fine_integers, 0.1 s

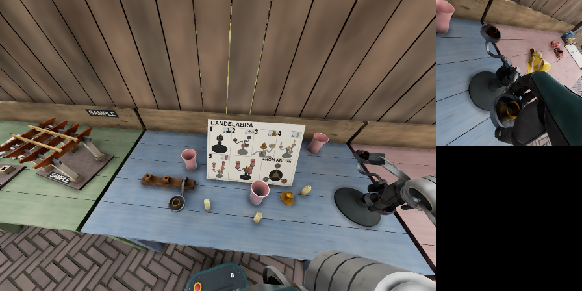R 175 -542 219, 0 0 -100, 25 -97 0, 57, tips 13 11 124, 22 83 125, 4 84 125, -12 78 121, -27 78 109. Base. Camera 126 -26 663, 66 -16 -74, -25 -97 0
17505,-54162,21930,-31143,-3936,-18,5714,1348,1148,12442,2152,8300,12531,445,8424,12544,-1224,7752,12149,-2725,7838,10905,0,0,0

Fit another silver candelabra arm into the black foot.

17559,-54199,21694,-31152,-3800,-30,4234,1663,5884,10863,2031,5399,11951,518,6615,12142,-1164,7193,12061,-2720,7823,10905,7,4,-1
